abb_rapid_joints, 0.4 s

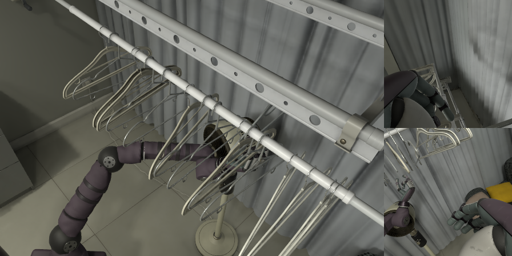R joints -47 -31 -1 106 -4 54 61, 342 -70 1151, -4 87 -50, 100 1 -5, 114, tips 15 -24 137, 21 109 141, 4 109 141, -13 110 136, -28 111 118. L joints 39 30 38 69 124 49 63, 753 368 1206, 37 28 89, -70 71 6, 12, tips 15 -22 139, 15 -62 141, 7 -35 80, -9 -32 70, -22 -32 63. Torso joints 230. Camera 521 -338 1962, 1 70 -71, 100 2 3
T_ROB_R: MoveAbsJ [-46.9,-30.7,-1.5,106.3,-4.2,54.2,61.2], vmax, fine, tool0;
T_ROB_R: g_MoveTo 114.2;
T_ROB_R: Set_thumb [15.1,-24.4,137.4];
T_ROB_R: Set_index [21.1,109.2,140.6];
T_ROB_R: Set_middle [3.9,109.5,140.5];
T_ROB_R: Set_ring [-12.6,110.0,135.9];
T_ROB_R: Set_little [-28.1,111.1,118.2];
T_ROB_L: MoveAbsJ [38.8,29.6,37.8,68.9,123.8,49.5,63.2], vmax, fine, tool0;
T_ROB_L: g_MoveTo 12.1;
T_ROB_L: Set_thumb [15.3,-21.6,139.3];
T_ROB_L: Set_index [14.8,-62.5,140.8];
T_ROB_L: Set_middle [6.8,-35.0,79.9];
T_ROB_L: Set_ring [-8.9,-32.0,70.1];
T_ROB_L: Set_little [-22.2,-31.7,62.8];
Set_torso [229.7];

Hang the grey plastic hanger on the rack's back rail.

T_ROB_L: MoveAbsJ [44.0,23.8,40.0,89.2,133.2,60.2,50.8], vmax, fine, tool0;
T_ROB_L: g_MoveTo 12.4;
T_ROB_L: Set_thumb [15.2,-21.8,139.3];
T_ROB_L: Set_index [14.7,-62.2,140.7];
T_ROB_L: Set_middle [6.8,-35.1,80.1];
T_ROB_L: Set_ring [-8.9,-32.0,70.2];
T_ROB_L: Set_little [-22.7,-31.9,62.6];
